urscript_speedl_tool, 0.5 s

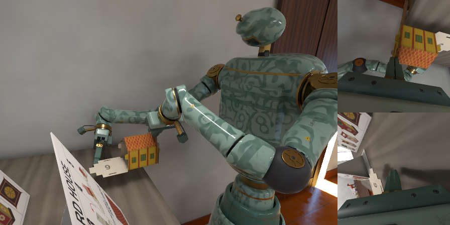R -250 392 657, 4 68 -73, -30 71 64, 0. L -32 253 653, -31 72 63, -88 3 -47, 1. Base. Camera 1205, 2 26 97, 100 -7 0

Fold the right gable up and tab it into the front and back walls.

speedl(in_tool([-0.002, -0.017, 0.026, 0.01, -0.02, 0.01]), a=5) # right
rq_move(255) # right
speedl(in_tool([-0.001, 0.000, -0.001, 0.00, 0.00, 0.00]), a=5) # left
rq_move(255) # left
set_base([0.000, 0.000, 0.000])
